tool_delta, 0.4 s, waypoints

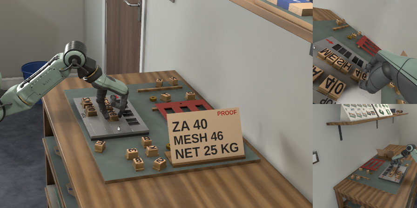R -108 764 1605, 3 100 1, 95 -3 30, 13, tips 20 33 148, 21 77 150, 8 54 76, -13 51 68. Base. Camera 819, 2 41 91, 100 -5 0

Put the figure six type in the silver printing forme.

R500500500500500500503t500498500i500502500m500500501r500500500 B500500500
